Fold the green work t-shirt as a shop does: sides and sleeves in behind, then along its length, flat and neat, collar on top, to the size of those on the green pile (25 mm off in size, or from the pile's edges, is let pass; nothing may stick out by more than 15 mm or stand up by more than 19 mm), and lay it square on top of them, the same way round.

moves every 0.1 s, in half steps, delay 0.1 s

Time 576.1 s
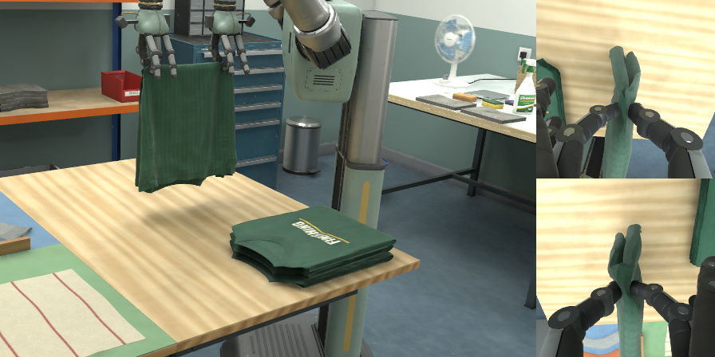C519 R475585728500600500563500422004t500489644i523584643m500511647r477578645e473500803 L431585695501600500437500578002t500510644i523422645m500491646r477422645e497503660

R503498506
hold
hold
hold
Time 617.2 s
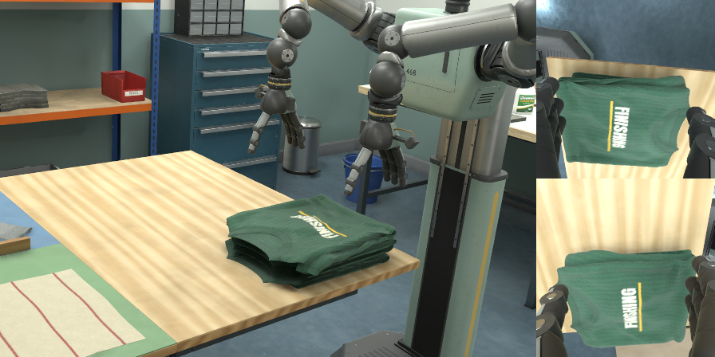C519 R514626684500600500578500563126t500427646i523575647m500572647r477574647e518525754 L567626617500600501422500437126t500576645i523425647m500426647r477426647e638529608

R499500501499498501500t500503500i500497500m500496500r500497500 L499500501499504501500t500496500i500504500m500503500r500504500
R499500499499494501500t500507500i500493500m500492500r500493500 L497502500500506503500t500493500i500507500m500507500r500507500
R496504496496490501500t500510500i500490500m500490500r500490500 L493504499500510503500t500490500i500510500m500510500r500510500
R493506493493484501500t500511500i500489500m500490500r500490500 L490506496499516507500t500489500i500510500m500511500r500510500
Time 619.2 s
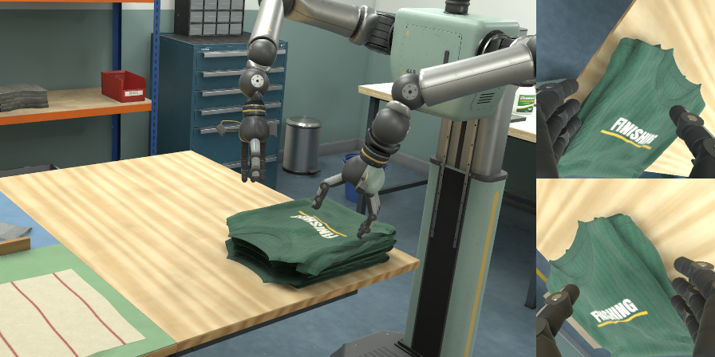C519 R502644669509593464492537593100t500440645i523558647m500558647r477558647e510542762 L550644610467593516411463527097t500558645i523443647m500443647r477443646e645547601

R493526493484466504500e490546507 L490524496499534516500
R494528494487468501500 L490524496500532514500
R493526493487472499500 L492526497504530513500e487540499
R494528494489476494500 L493528496507526510500
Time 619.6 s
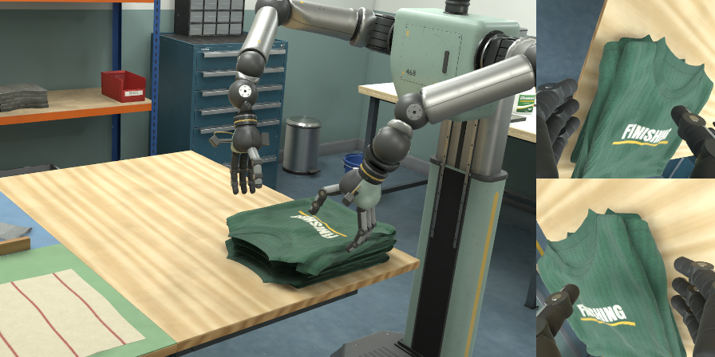C519 R500650667517589458468546583100t500440645i523558647m500558647r477558647e508550763 L547649608462589525425455548099t500559645i523443647m500442647r477442647e644551600

R494528494489478494500 L496530496508522509500
R496526496490478496500 L493526499507520510500
R497524497492480494500 L494524500506518509500
R499522499492484494500 L497522500506516506500
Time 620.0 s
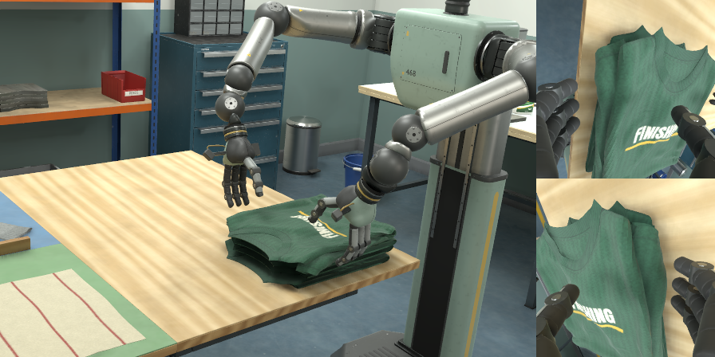C519 R499656665528585455456553572100t500440645i523558647m500558647r477558647e508556761 L545656608462584538439446558099t500559645i523443647m500442647r477442647e641558600

R500520500494486497500 L499518499504514504500
R499514501496490499500 L500514500503512506500
R500508500496492499500 L499508501501508504500
R501504501e501522493 L500506503501504501500
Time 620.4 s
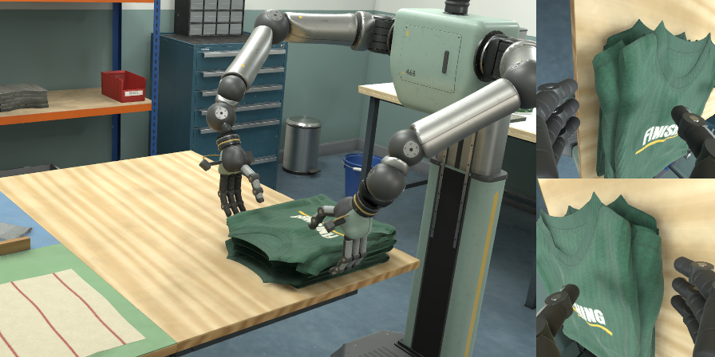C519 R498661664535582454450558565100t500440645i523558647m500558647r477558647e508561757 L544660607463581545448442562099t500559645i523443647m500442647r477442647e637562601

R501502501499498499500
hold
hold
hold
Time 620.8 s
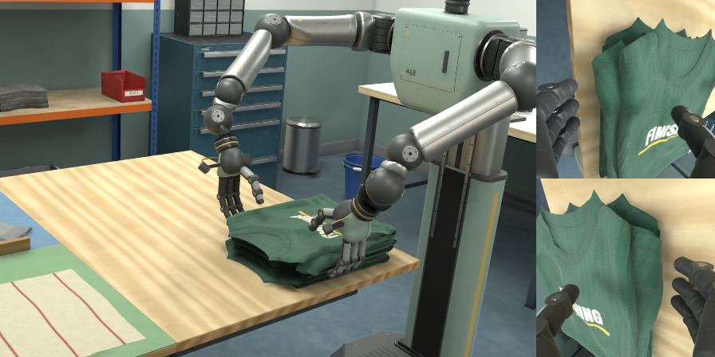C519 R498662664537581454449559562100t500440645i523558647m500558647r477558647e508564757 L544662607463581546449441563099t500559645i523443647m500442647r477442647e636563602

R503500503 L500498500
R503502503 L497502500
R506504503 L494504500
R506504503 L492504500
R504504501 L492504500
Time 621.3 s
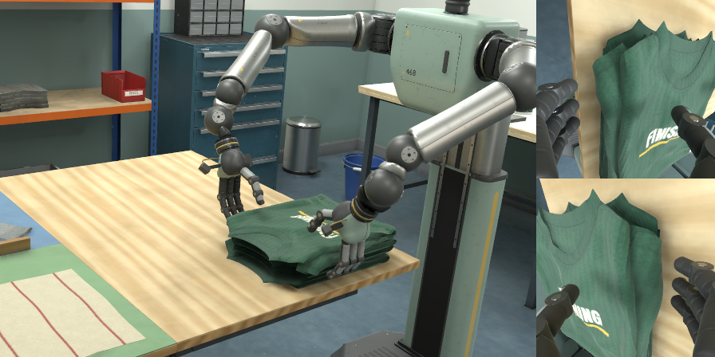C519 R499662664537581454449559563100t500440645i523558647m500558647r477558647e509564757 L543662607463581546449441563099t500559645i523443647m500442647r477442647e634563602

R504504501 L492504500
R506504503 L493504501
R507504501 L493504501
R506504500 L490502501
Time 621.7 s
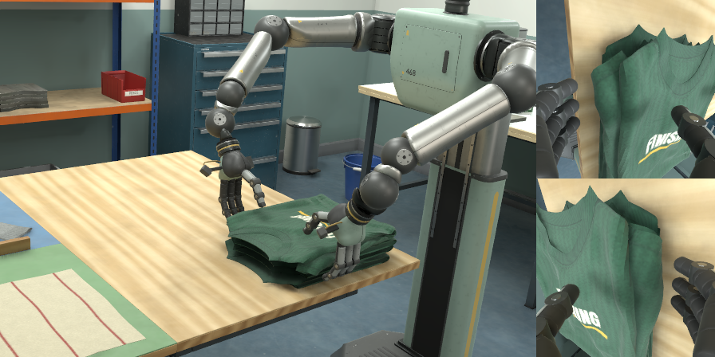C519 R500664664537581454449559563100t500440645i523558647m500558647r477558647e509565757 L541664606463581546449441563099t500559645i523443647m500442647r477442647e632565603

R506502500 L490502501
R506502500 L492502503
R508500497 L494500506
R510498496 L493498507
